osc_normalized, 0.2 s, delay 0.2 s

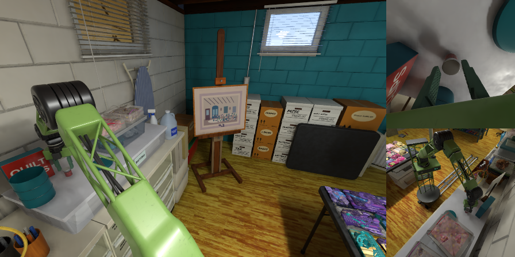R 1004 135 1111, 0 0 -100, -39 -92 0, 46. Camera 6 130 1698, 65 -63 -43, -70 -72 0

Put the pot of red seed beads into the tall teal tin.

[0.000, 0.000, -0.002, 0.000, 0.000, 0.000, 0.89]
